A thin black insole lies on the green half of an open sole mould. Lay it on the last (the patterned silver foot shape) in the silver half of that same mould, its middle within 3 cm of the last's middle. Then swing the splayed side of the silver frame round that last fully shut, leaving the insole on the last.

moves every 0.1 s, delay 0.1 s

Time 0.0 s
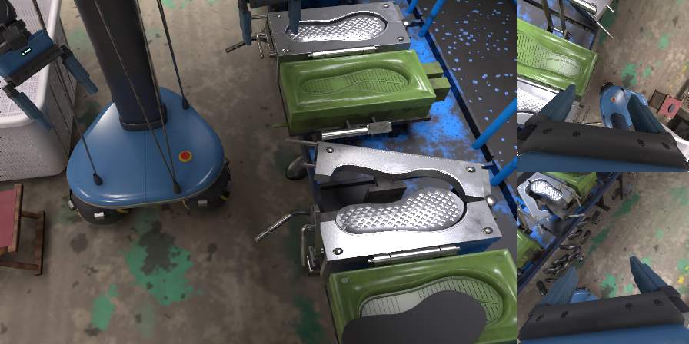C557 R415658389550578462439501421094e346631478 L505666445504599484406498466094e443630502

hold
L501497495499500500500
L503494487498500499492
L506489475497500499500
L510484464495501498493
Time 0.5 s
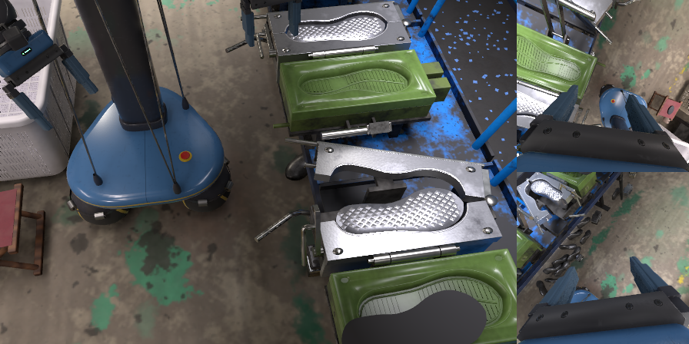C557 R415658389550578462439501421094e346631478 L506664441505598482406498466086e445631501

L511480457494501498500
L512479454493500498494
L512478453492500498500
L511478453492501497493
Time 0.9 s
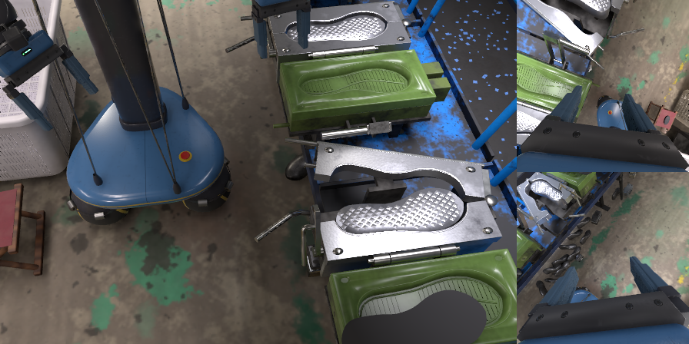C557 R415658389550578462439501421094e346631478 L511656421508596473406498467073e455631492

L512478453493501497500
L512478453493501498494
L512478453493501498500
L512478453492500497494
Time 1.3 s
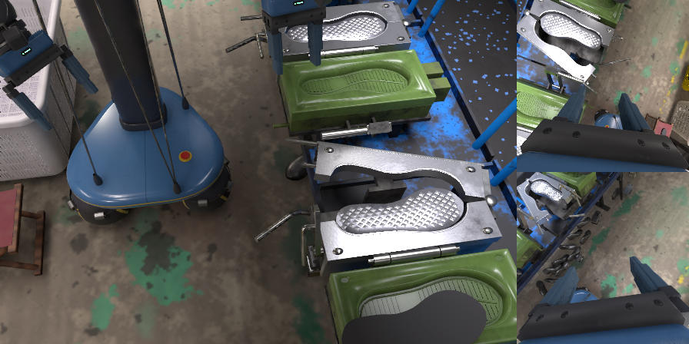C557 R415658389550578462439501421094e346631478 L516646400510592463405498469060e464628480

L512478453492500497500
L512477454493501497493
L511477453493501497500
L511478453492501497494
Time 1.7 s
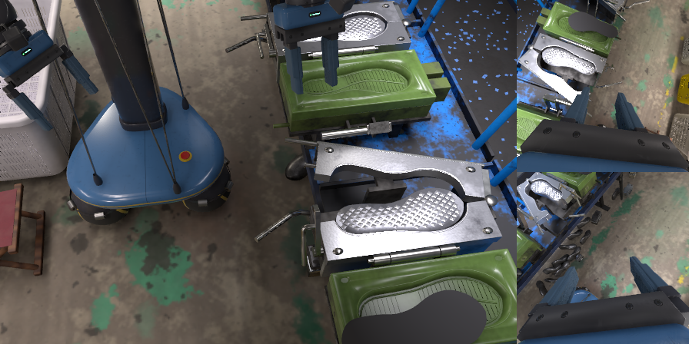C557 R415658389550578462439501421094e346631478 L521636379514587453405499470047e472623466

L512478454492501498500
L512477454493500498494
L512477453493500497500
L512478453492501497493
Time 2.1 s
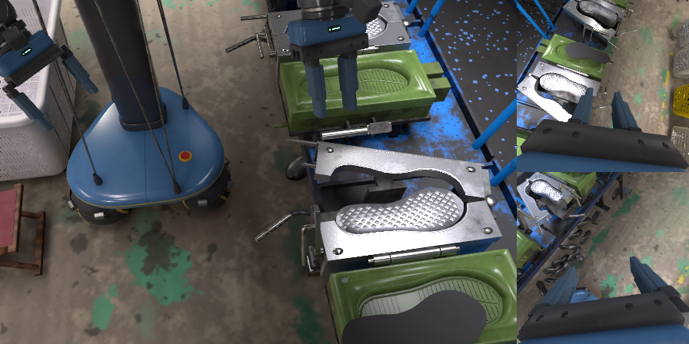C557 R415658389550578462439501421094e346631478 L526626358516581444404498471035e478615453

L512477454492501497500
L512477454493500497494
L512477454493500497500
L512477454492501497494
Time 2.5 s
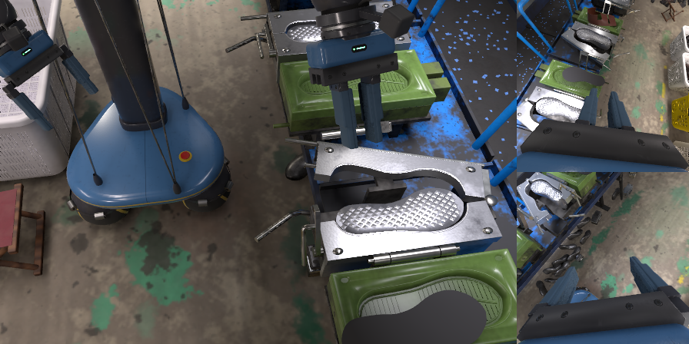C557 R415658389550578462439501421094e346631478 L531617337518574435404499472022e483605441

L512477454492501497500
L512478454493500497494
L512478456493500497500
L511479458493501497500
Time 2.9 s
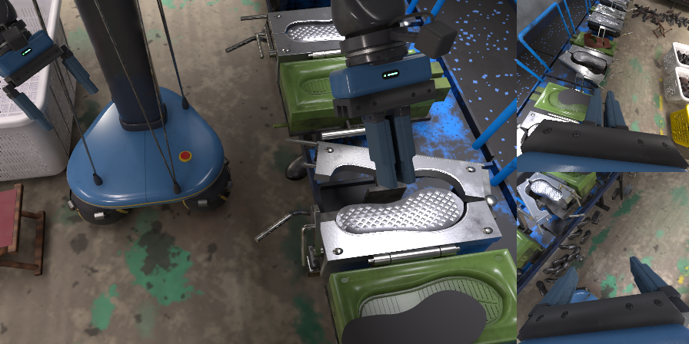C557 R415658389550578462439501421094e346631478 L536607316520566428404500473010e487589429

L509483466494501498500
L506488477496500499500
L504493488498500499500
L502497496499500499503
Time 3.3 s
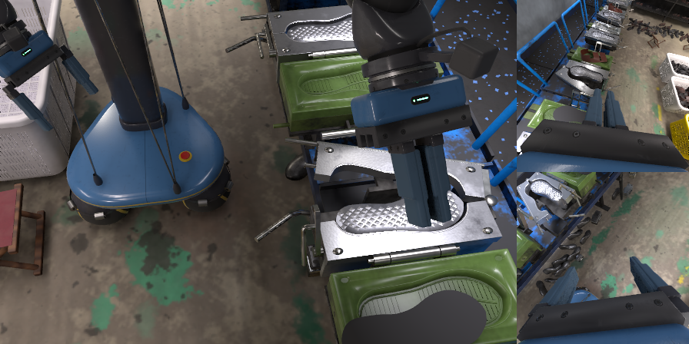C557 R415658388550578462439501421094e346631478 L538600302521560423404500473010e490570419

hold
hold
hold
L500500500500500500496
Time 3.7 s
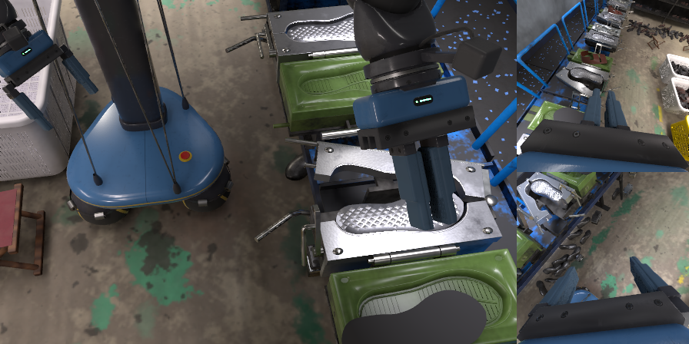C557 R415658389550578462439501421094e346631478 L539600302521560423404500473013e490567419

L500500500
hold
hold
hold
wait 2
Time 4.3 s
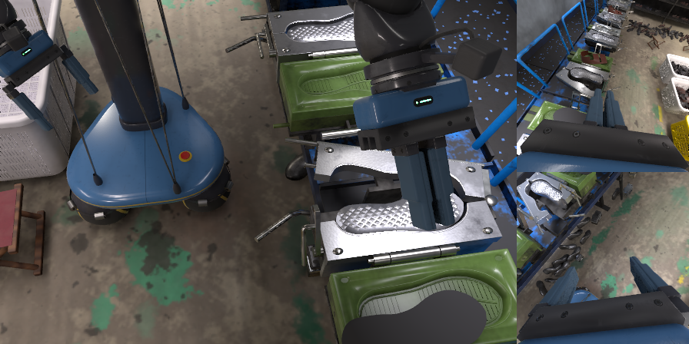C557 R415658389550578462439501421094e346631478 L539600302521560423404500473009e490567419

R500501500 L500502501
R500504500e500505500 L500505501e500506500
R500508501e500510500 L500508500e500510500
R500511501e500513500 L500511500e500512500
R500514500e500514500 L500513500e500514500
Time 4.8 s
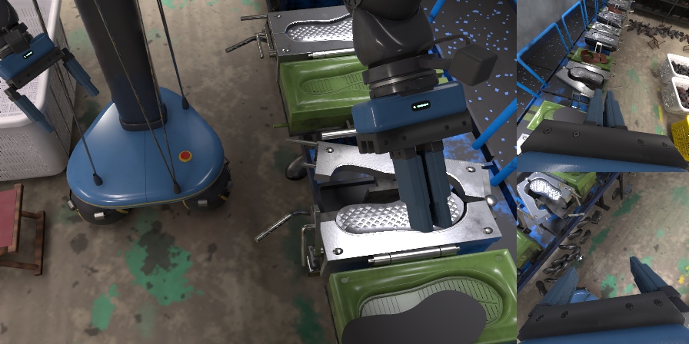C557 R415660389550578462439501421094e346633478 L539602302521560423404500473009e490570419

R500517500e500517500 L500517500e500518500
R500520500e500520500 L500520500e500520500
R500523500e500521500 L500522500e500521500
R500525500e499521501 L500524500e500521500
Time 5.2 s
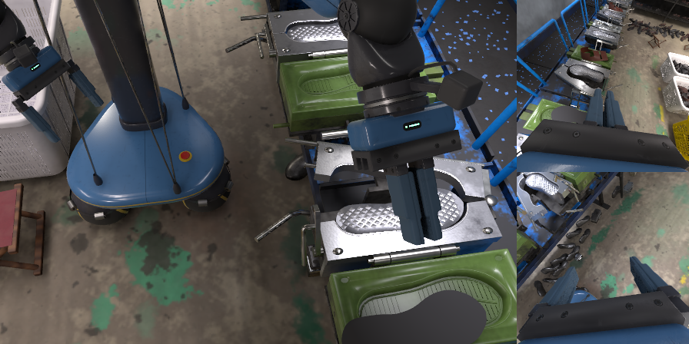C557 R415668389550578462439501421094e346640478 L539610302521560423404500473009e490577419

R500525500e499521501 L500525500e500521500
R500522500e500521501 L500523500e500521500
R499520501e500521500 L500520500e500522500
R499520501e500521500 L500520501e500522500
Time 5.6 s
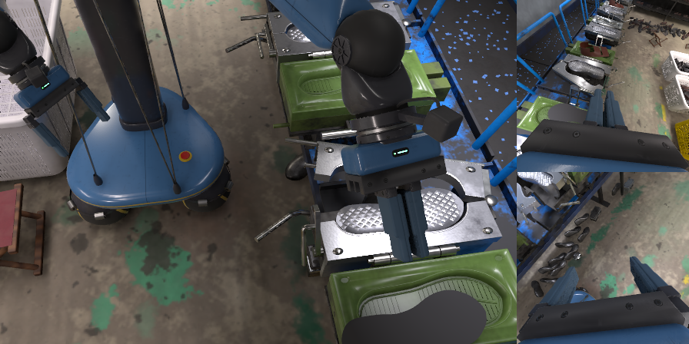C557 R415679389550578462439501421094e346650478 L539621302521560423404500474009e490586419

R500521500e500520500 L500520501e500521500
R500519500e500520500 L500519500e500520500
R500519500e500520500 L500519500e500520500
R500519500e500520500 L500519500e500520500
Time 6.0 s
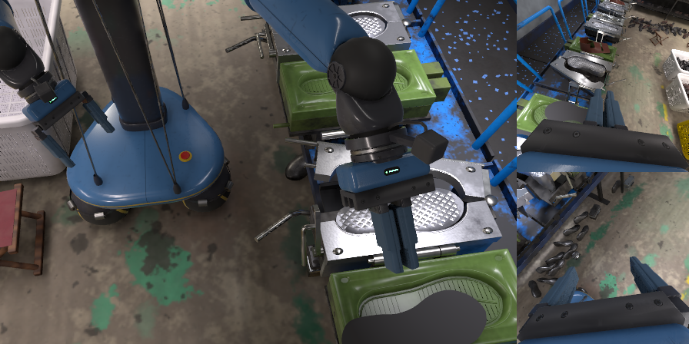C557 R415688389550578462439501421094e346659478 L539630302521560423404500473009e490596419

R500520500e500520500 L500520500e500520500
R500520500e500520500 L500519500e500521500
R500521500e500520500 L500520500e500521500
R500520500e500520500 L500521500e500521500
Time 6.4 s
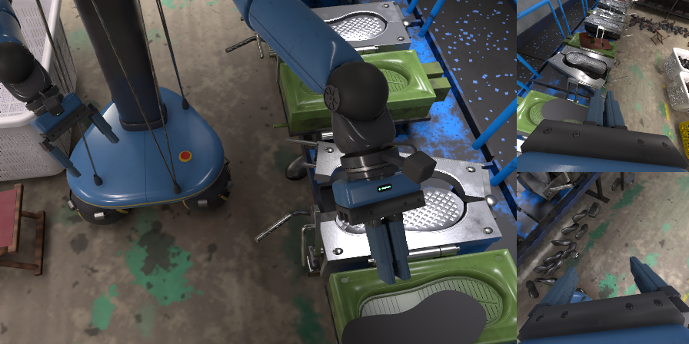C557 R415697389550578462439501421094e346668478 L539639302521559423404500473009e490605419

R500519501e500520500 L500519500e500521500
R500520501e500520500 L500520500e500522500
R500520500e500521500 L500521501e500522500
R500520500e500521500 L499520501e500522500
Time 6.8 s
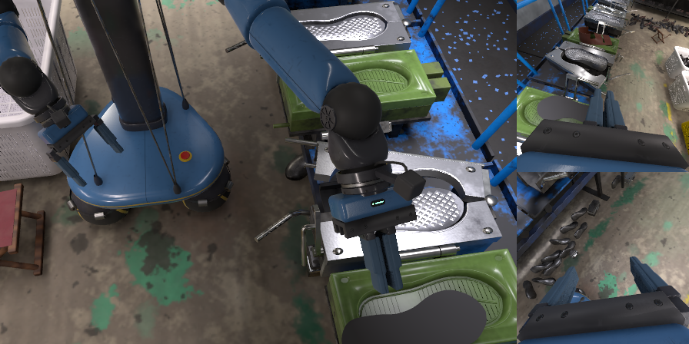C557 R415706389550578462439501421094e346677478 L539648302521559423404500473009e490614419

R500521500e500520500 L500520500e500521500
R500520500e500520500 L500520500e500520500
R500519500e500520500 L500519500e500520500
R500520500e500520500 L500520500e500520500
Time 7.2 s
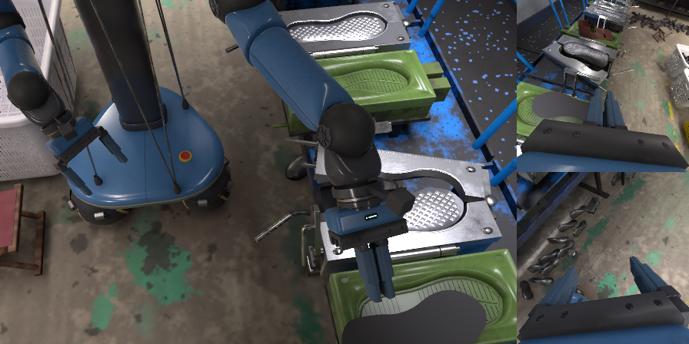C557 R415716389550578462439501421094e346687478 L539657302521560423404500473009e490623419

R499520501e500520500 L500520500e500520500
R500520501e500520500 L500520500e500521500
R500519500e500521500 L500519500e500521500
R500521500e500521500 L500521500e500522500
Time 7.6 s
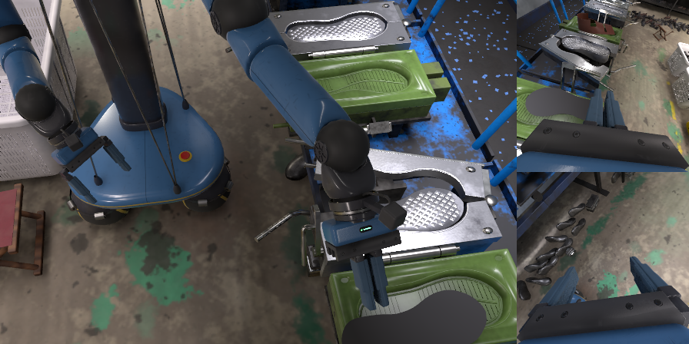C557 R415725389550578462439501421094e346696478 L539666302521559423404500473009e490632419

R500522500e500521500 L500521500e500522500
R500521500e500521500 L500521501e500522500
R500519500e500520500 L500519500e500521500
R500520500e500520500 L500520500e500521500
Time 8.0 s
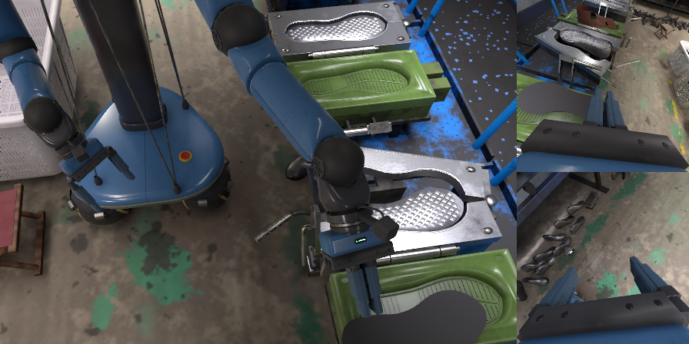C557 R415734389550578462439501421094e346705478 L539676302521560423404500474009e490642419

R500521500e500520500 L500520500e500521500
R500520500e500520500 L500520500e500521500
R500519500e500520500 L500520500e500521500
R500520500e500520500 L500521500e500521500
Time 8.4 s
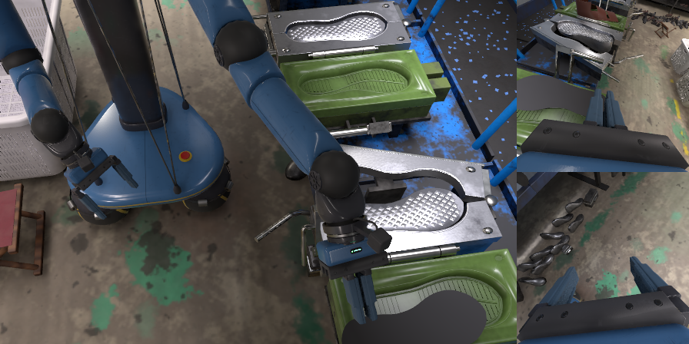C557 R415743389550578462439501421094e346714478 L539685302521559423404500473009e490651419

R500520500e500520500 L500520500e500521500
R500520501e500520500 L500519500e500521500
R499518501e500520500 L500517501e500522500
R499515500e500520499 L500514501e500521500
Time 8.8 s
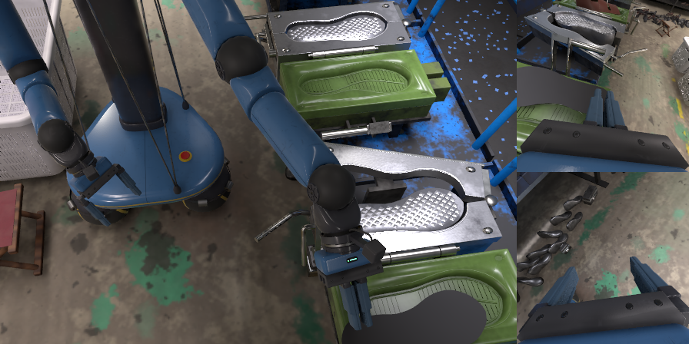C557 R415752389550578462439501421094e346723478 L539694302521559423404500473009e490660419

R500511500e501516499 L500511500e500516500
R500508500e500510499 L499508500e500509500
R500505500e500504500 L499505500e500505500
hold
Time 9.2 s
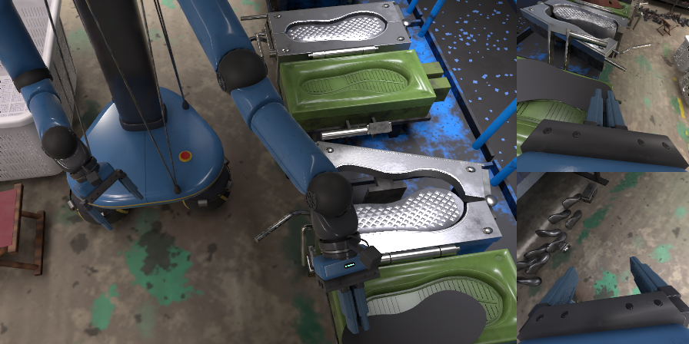C557 R415758389550578462439501421094e346730478 L539699302521560423404500473009e490667419

hold
hold
L500502500
L500504500
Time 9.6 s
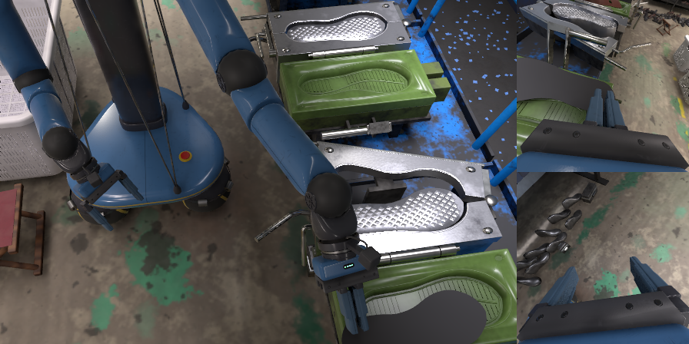C557 R415758389550578462439501421094e346731478 L539700302521560423404500473009e490667419

L500505500
L500505501
L500505501
L500506500
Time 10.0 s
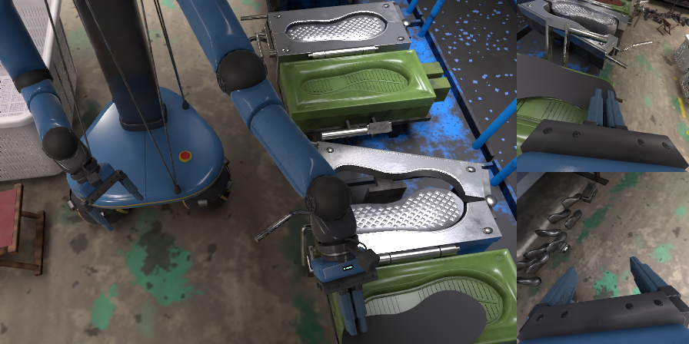C557 R415758389550578462439501421094e346731478 L539702302521560423404500474009e490667419

L500505500
L500507501500500500497
L500509500
L500500500
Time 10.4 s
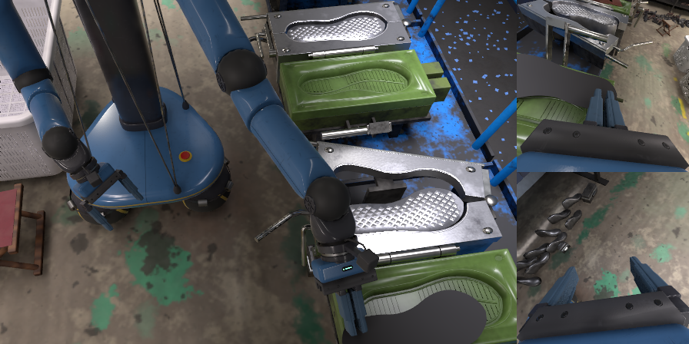C557 R415758389550578462439501421094e346731478 L539703302522558422404500473009e490668419

L500500500501500501509
hold
R500499500
hold
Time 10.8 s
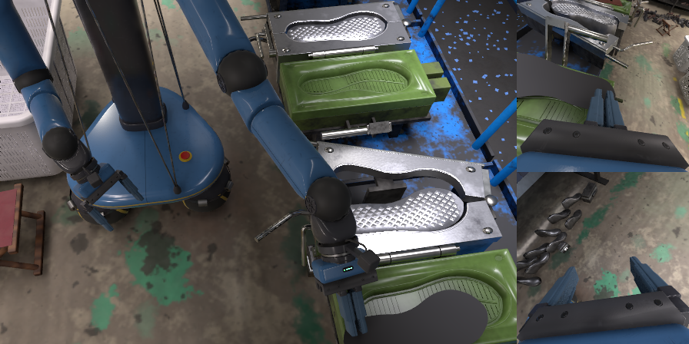C557 R415758389550578462439501421094e346731478 L539703302521559422404500473007e490668419

hold
L500502501
L500503501501500500500
L499503505504501501500
